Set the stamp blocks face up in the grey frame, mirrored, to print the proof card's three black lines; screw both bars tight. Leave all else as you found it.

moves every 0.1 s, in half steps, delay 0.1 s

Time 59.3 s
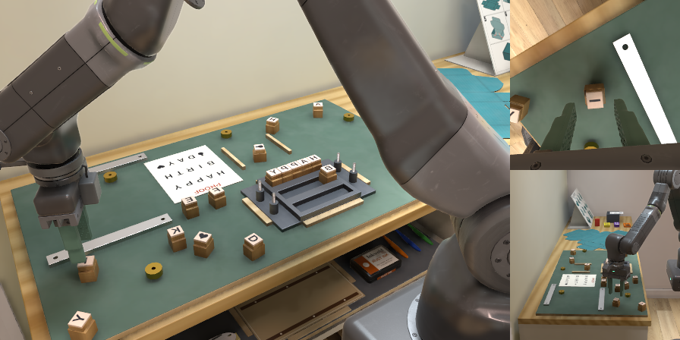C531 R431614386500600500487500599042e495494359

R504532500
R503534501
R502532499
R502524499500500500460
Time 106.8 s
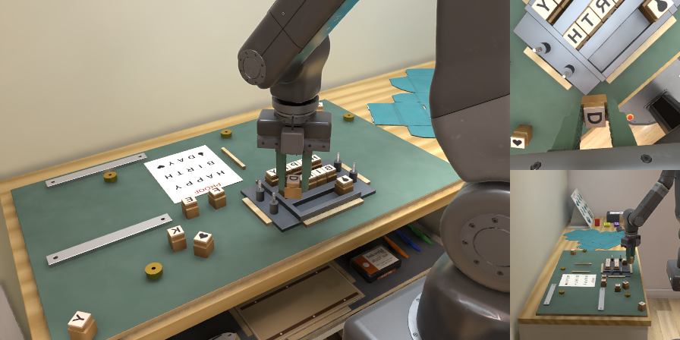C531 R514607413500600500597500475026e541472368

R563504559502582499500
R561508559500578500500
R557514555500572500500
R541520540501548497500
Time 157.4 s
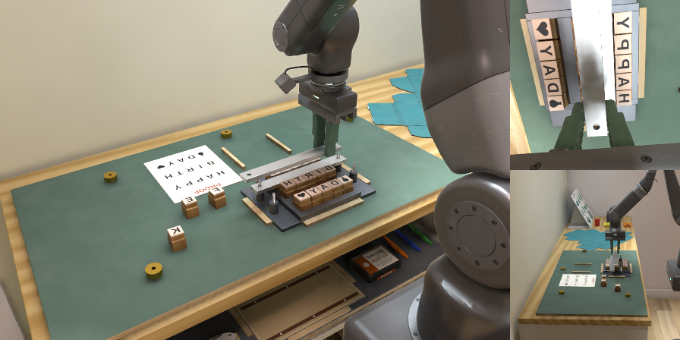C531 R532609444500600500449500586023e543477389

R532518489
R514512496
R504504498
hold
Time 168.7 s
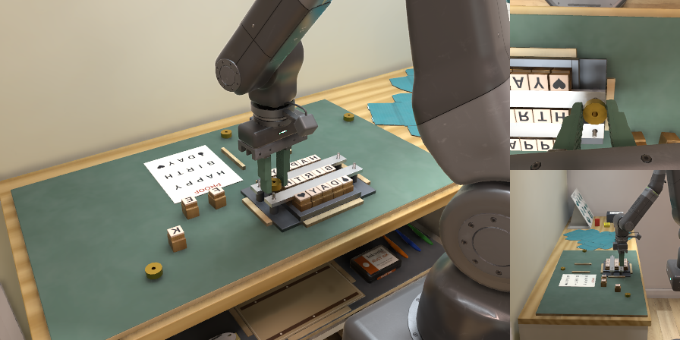C531 R505612421500600500420500440025e531476377

hold
hold
R502504499
R502510499
R502512499
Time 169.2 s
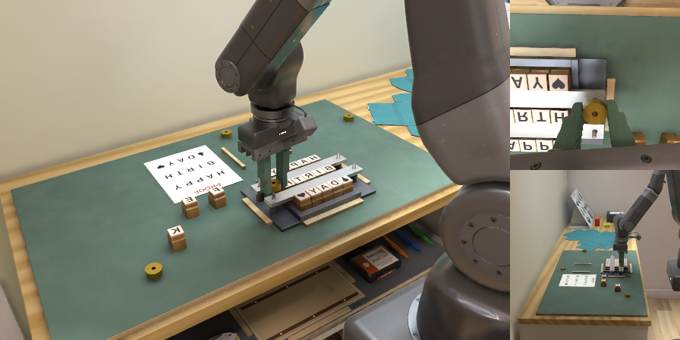C531 R505613421500600500420500440025e531477377

R502510499
R502506499
R500504500
hold
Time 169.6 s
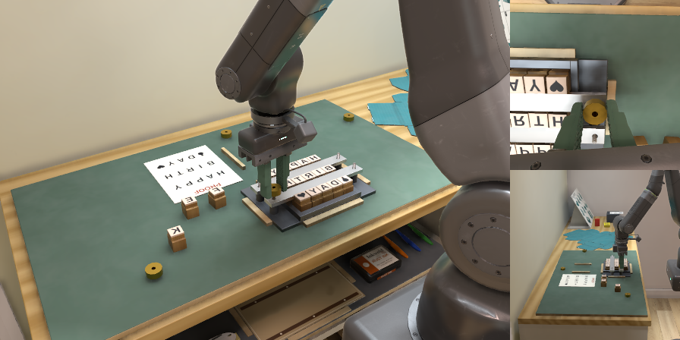C531 R505615421500600500420500440025e529478379

R501500497
hold
hold
R502504499
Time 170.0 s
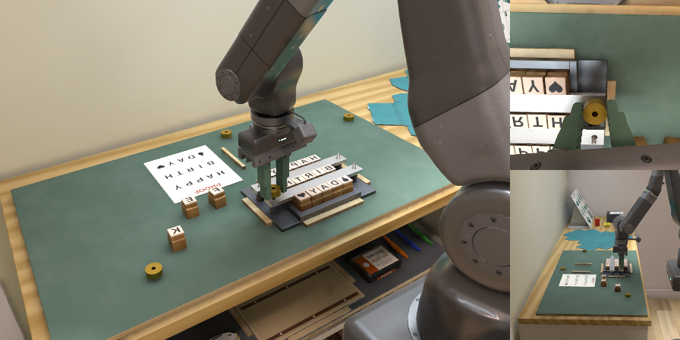C531 R504616421500600500420500440025e529478379

R502508499500506500500
R502506499500546500500
R500502500500588500500
R500500500500606500500
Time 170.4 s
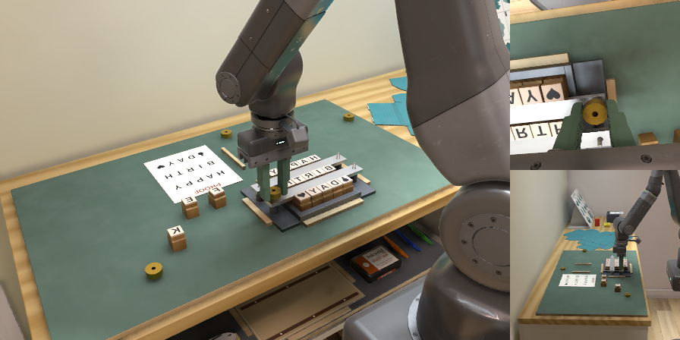C531 R505617421501600500408501461025e528479379

R500500500500610500500
R500500500501610502500
R500500500501610502500
R500500500500610500500
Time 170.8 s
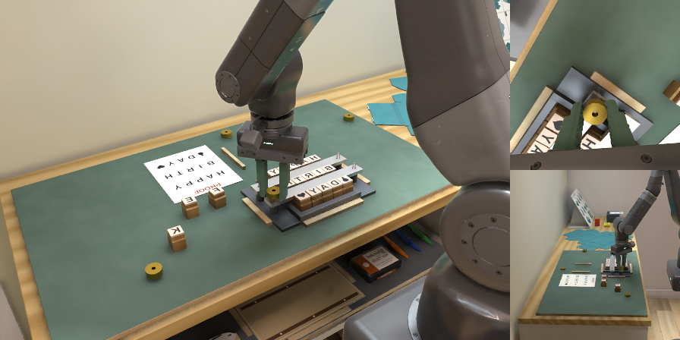C531 R504617421500600500405500531025e528479380

R500500500500610500500
R502500499501610502500
R502500499500610500500
R502500499500610500500
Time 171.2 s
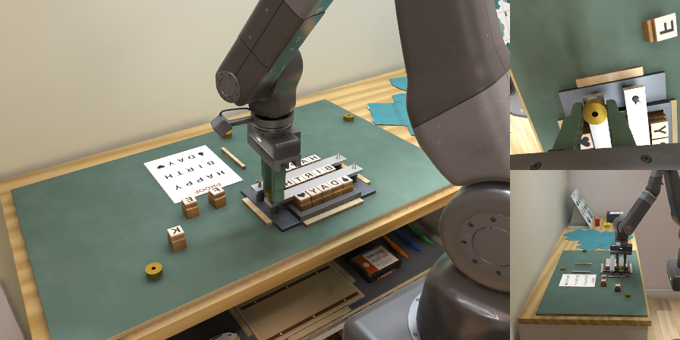C531 R504617421500600500469500595025e528479380

R502500499500610500500
R502500499500610500500
R502500499500610500500
R502500499500610500500
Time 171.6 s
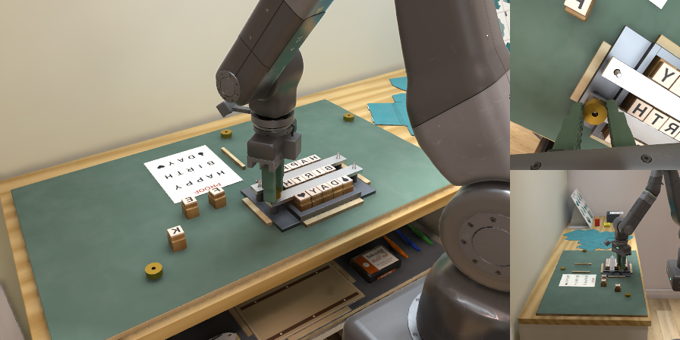C531 R504617421500600500550500587025e528479380

R502500499500610500500
R502500499500610500500
R502500499500610500500
R502500499500610500500
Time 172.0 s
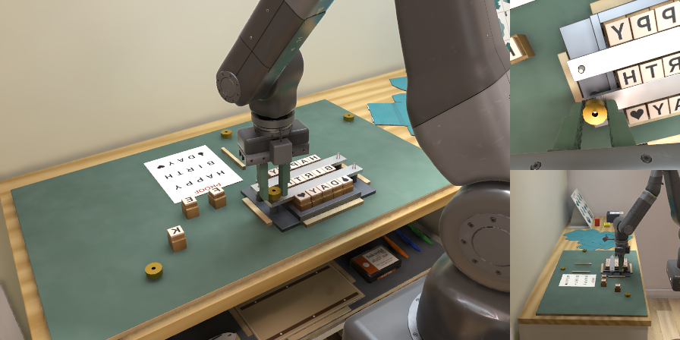C531 R504617421500600500598500522025e528479380

R502500499500610500500
R502500499500610500500
R501500497500610500500
R501500497500610500500
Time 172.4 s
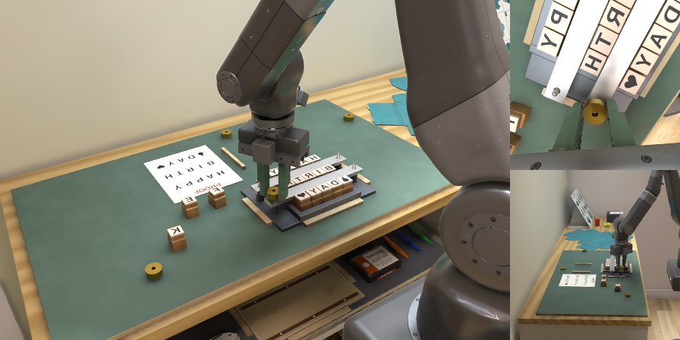C531 R505617421500600500582500442025e528479380

R501500497500610500500
R501500497500610500500
R501500497500610500500
R501500497500610500500
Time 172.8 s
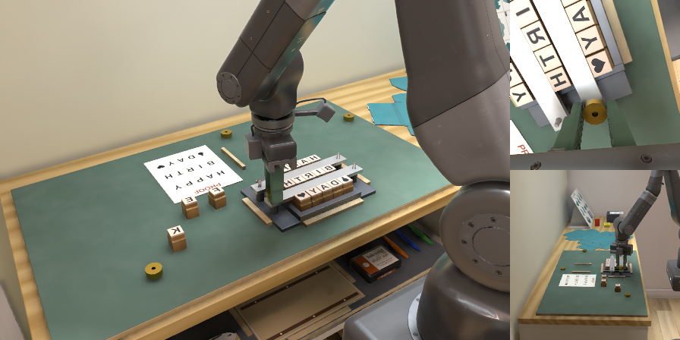C531 R505617421500600501513500401025e528479380

R501500497500604500500
R502500499500564500500
R502500499500522500500
hold
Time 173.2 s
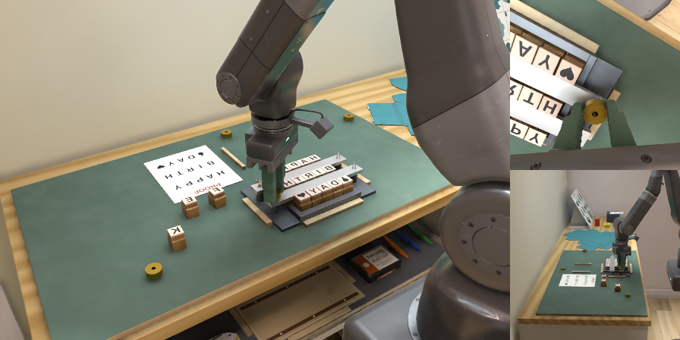C531 R505617421500600500455500411025e528479380

hold
R500500500500500500510
R500500500500500500507
hold
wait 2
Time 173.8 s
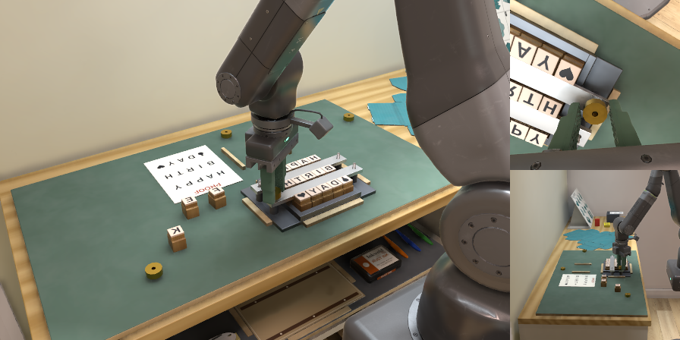C531 R504617421500600500454501411035e528479380

R502500499
R502500499500492500500
R502498499500454500500
R500498500500414500500
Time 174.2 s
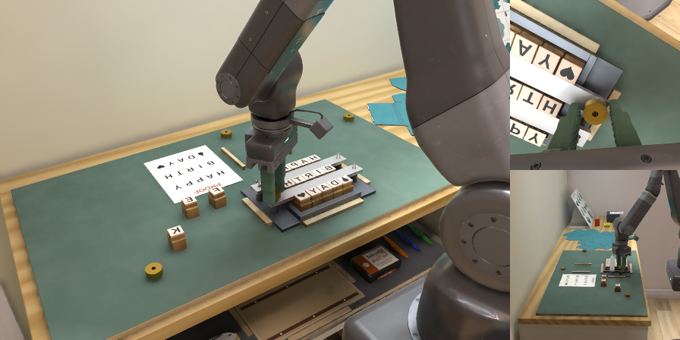C531 R504617421501600500461500408032e527479380

R502498499500396500500
R502498499500392500500
R502498499498392501500
R501500497498392501500
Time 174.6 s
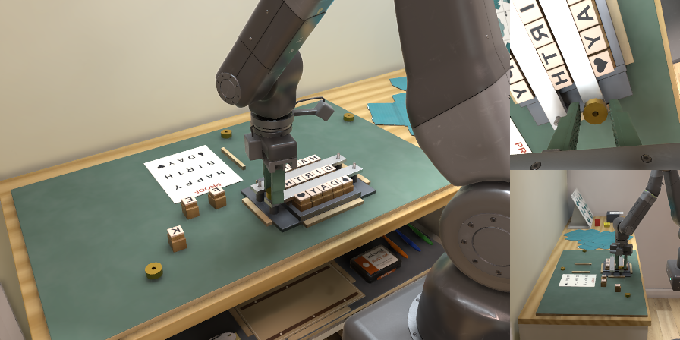C531 R504617421500600500536500407032e528479380

R500500500500392500500
R500500500500392500500
R502498499500392500500
R502498499500392500500
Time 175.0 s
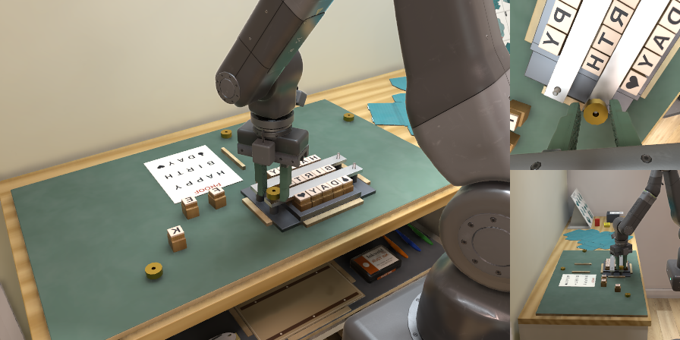C531 R504617421500600500593500463032e527479380

R501498497500392500500
R501500497500392500500
R502500499500392500500
R502500499500392500500
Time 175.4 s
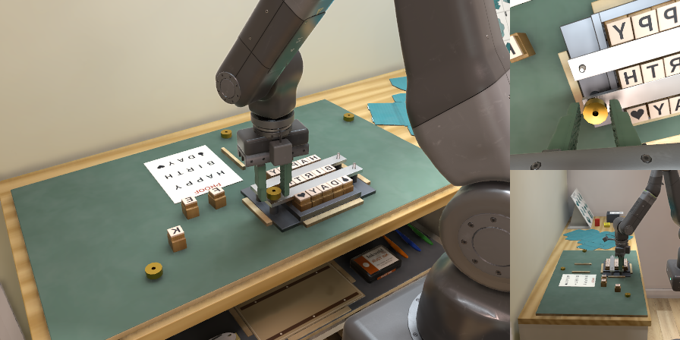C531 R504617421500600500591500542032e528479380

R502498499500392500500
R502498499500392500500
R500500500500392500500
R500500500500392500500
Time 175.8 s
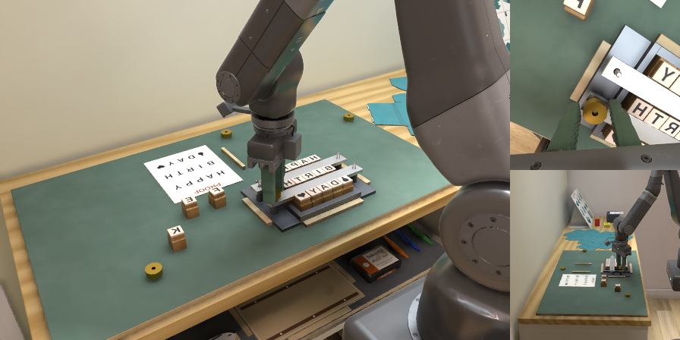C531 R504617421500600500531500595032e528479380

R502498499500392500500
R502498499500392500500
R502500499500392500500
R502500499500392500500
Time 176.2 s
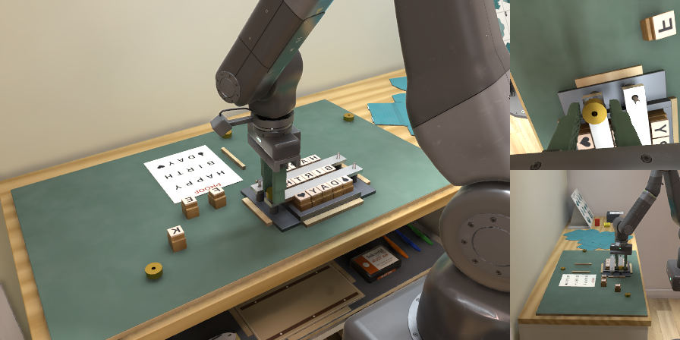C531 R504617421500600500452500588032e528479380

R502498499500392500500
R502498499500392500500
R502498499500392500500
R501500497500392500500
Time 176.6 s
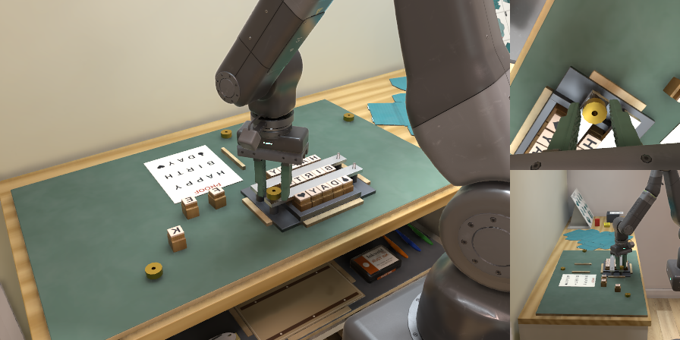C531 R504617421501600500403501525032e528479380

R501500497500392500500
R502500499500400500500
R502498499501438502500
hold
